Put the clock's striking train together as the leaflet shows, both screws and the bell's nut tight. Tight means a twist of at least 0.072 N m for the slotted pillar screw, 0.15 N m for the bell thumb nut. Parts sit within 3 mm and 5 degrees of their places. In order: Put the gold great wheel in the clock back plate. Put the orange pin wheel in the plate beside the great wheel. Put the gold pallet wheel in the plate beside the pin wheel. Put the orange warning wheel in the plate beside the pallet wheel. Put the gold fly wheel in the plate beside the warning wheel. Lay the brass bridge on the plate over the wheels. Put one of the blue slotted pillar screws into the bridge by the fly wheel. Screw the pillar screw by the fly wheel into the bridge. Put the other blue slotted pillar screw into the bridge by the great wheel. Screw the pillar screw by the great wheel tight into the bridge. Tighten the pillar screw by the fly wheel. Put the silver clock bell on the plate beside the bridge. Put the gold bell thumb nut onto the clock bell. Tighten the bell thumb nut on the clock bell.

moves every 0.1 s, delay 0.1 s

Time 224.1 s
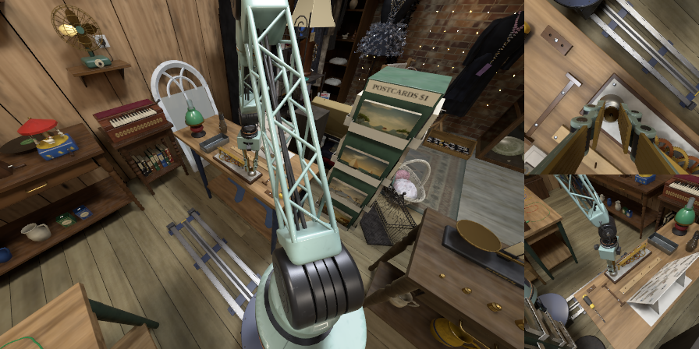C544 R483682449500600500401500516024e497493395

hold
R498500500500516500500
R498500501500533501500
R498500501500540501500
R498500502500541500500
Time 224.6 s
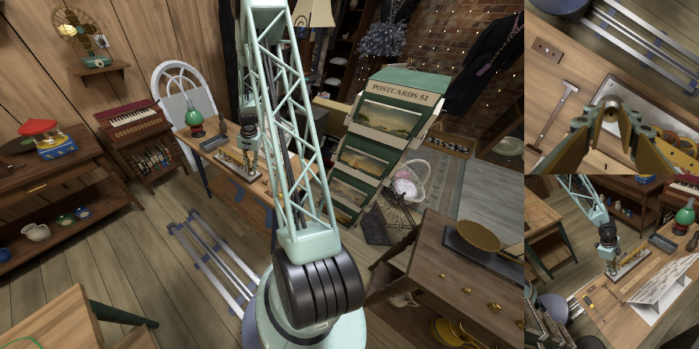C544 R483682449500600500408500539024e497493395

R498500502500540500500
R498500502500540501500
R498500502500540501500
R499500502501540500500
R499500502501540500500
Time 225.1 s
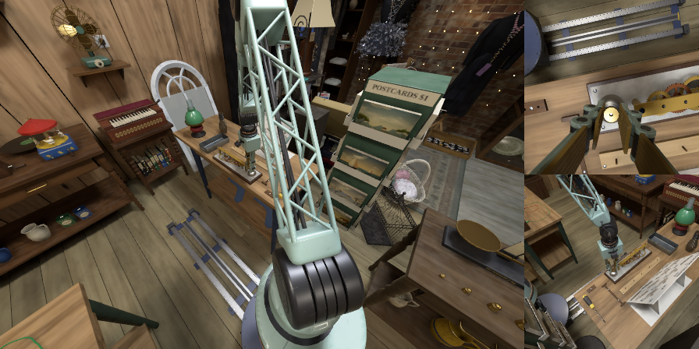C544 R482682449500600499460500592024e496494395

R499500502500540501500
R499500502500541502500
R500500502501541501500
R500500502500541500500
R500500502500542500500
